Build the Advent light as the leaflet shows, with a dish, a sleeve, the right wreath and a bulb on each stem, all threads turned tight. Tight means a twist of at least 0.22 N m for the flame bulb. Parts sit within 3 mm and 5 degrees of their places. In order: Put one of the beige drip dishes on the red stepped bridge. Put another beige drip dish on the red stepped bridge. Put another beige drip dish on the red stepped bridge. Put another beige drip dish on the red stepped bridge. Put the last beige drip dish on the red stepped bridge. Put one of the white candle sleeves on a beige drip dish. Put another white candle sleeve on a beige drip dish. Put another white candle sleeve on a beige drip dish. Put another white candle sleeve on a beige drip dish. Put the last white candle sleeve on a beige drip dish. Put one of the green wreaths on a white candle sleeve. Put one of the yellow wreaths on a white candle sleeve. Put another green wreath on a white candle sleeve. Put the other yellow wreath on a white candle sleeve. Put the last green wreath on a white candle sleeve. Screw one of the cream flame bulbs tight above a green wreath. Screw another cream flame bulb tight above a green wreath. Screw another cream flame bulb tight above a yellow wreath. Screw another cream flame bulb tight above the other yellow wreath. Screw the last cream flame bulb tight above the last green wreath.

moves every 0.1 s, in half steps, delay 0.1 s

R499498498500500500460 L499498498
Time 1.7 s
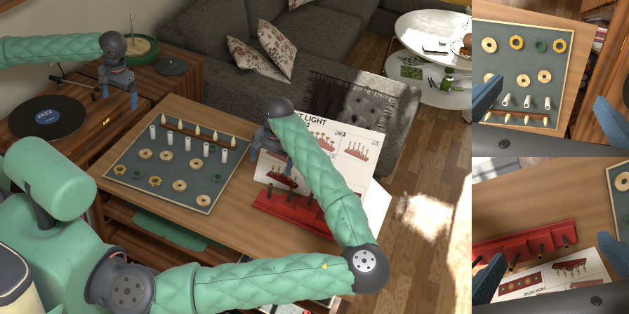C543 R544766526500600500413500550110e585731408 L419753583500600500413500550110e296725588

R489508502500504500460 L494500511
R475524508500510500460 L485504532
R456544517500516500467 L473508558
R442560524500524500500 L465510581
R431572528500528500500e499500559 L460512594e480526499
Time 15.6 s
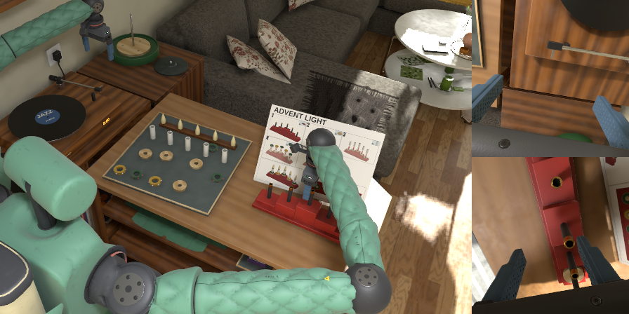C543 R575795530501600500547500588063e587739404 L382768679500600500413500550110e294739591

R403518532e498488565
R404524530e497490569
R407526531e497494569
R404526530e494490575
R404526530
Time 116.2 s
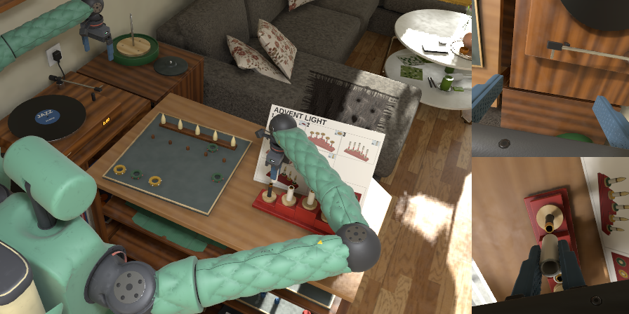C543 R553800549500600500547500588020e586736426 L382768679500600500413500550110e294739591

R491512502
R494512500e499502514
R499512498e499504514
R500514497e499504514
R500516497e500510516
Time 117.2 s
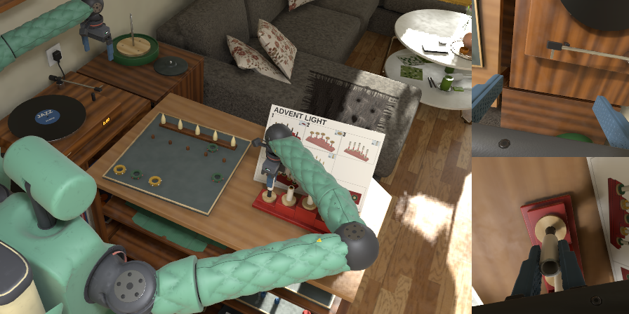C543 R551812550500600500547500588020e586739429 L382768679500600500413500550110e294739591

R500534497
R500526497
R500516497
R499508498500500500512
hold
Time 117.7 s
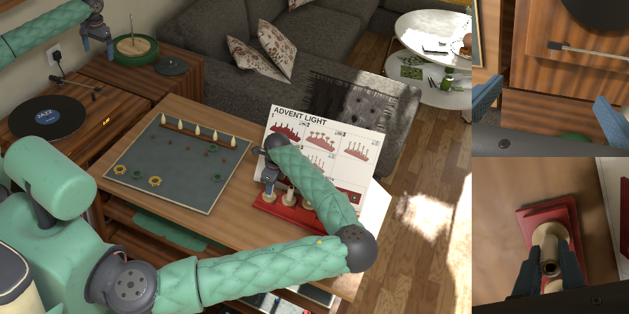C543 R551820550500600500547500588020e587743430 L382768679500600500413500550110e294739591

hold
hold
hold
hold
R497480500503500500525
R490464504
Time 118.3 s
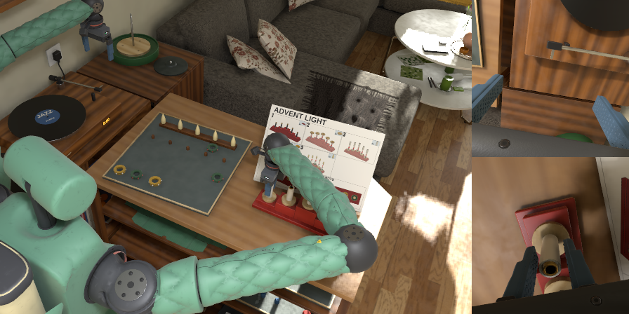C543 R551820550500600500547500588043e587743430 L382768679500600500413500550110e294739591

R463476519500500500500e490486543
R437496537e484488575
R422510547e480494589
R419516547e477498592
R418516545
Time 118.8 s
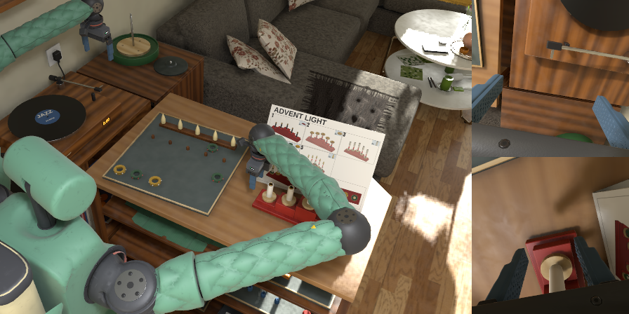C543 R534818560500600500547500588057e583739445 L382769680500600500413500550110e294739591

R416514547
R416516547
R419514547e464506593
R423518543e465506584
R434520537e465512578
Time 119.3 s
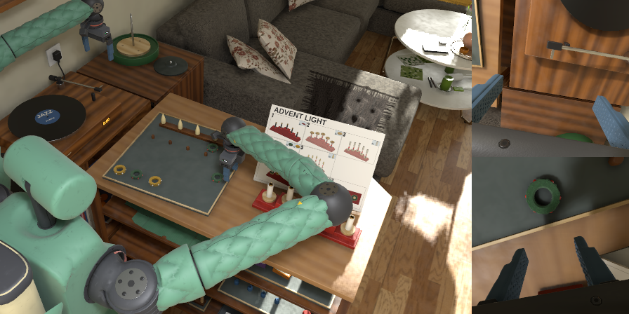C543 R514823572500600500547500588057e576739463 L382768679500600500413500550110e294739591

R453518525
R469512516 L502494496
R487506506
hold
hold
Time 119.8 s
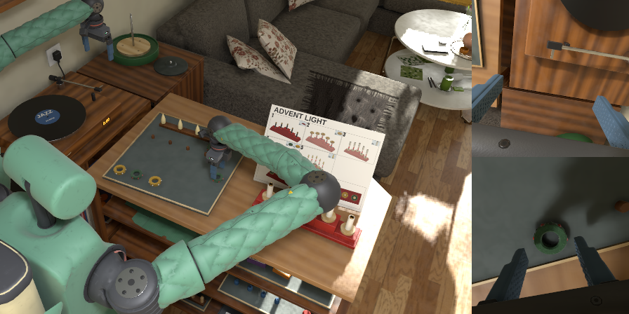C543 R504827578500600500547500588057e571740474 L382768679500600500413500550110e294739591

R500518497
R499536498
R500538500
R502526499
R500514497
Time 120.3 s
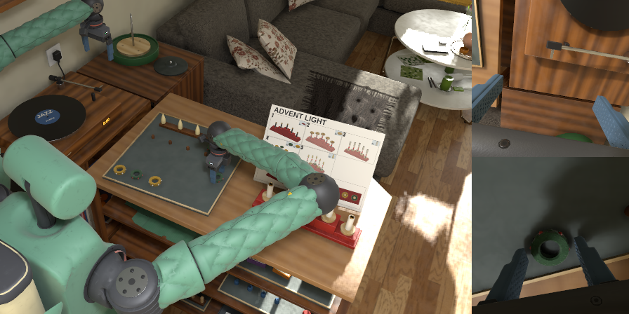C543 R504835578500600500547500588057e571744476 L382768680500600500413500550110e294739591

hold
hold
R500498497500500500477
R500498497
hold
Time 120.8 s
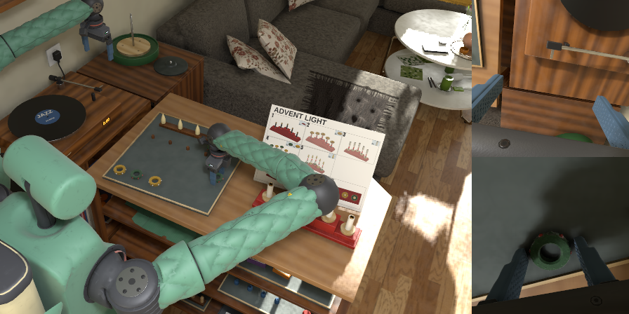C543 R504836578500600500547500588057e571745476 L382768679500600500413500550110e294739591

hold
hold
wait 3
R503474497
R509452492e497480497
R531438481
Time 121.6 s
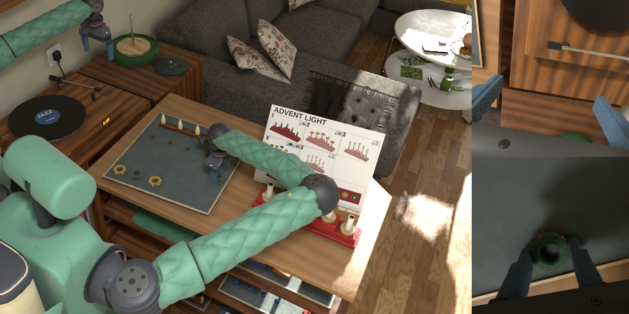C543 R504834578500600500547500588043e571744476 L382768679500600500413500550110e294739591

R556434467
R577440454
R586452449
R590458448e526494429
R590458451e522492433
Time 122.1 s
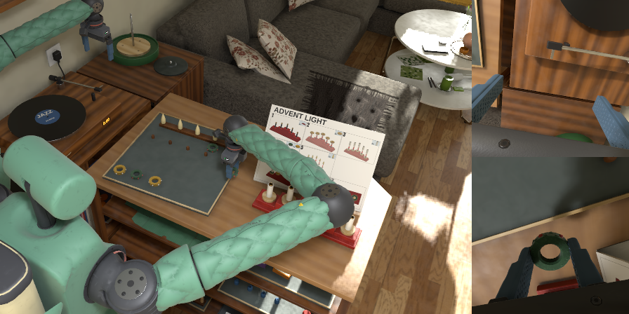C543 R520819569500600500547500588043e578738459 L382768679500600500413500550110e294739591

R587456451e522498431
R587456448e519502433
R590456448e516504436
R590458448e513502438
R590456448
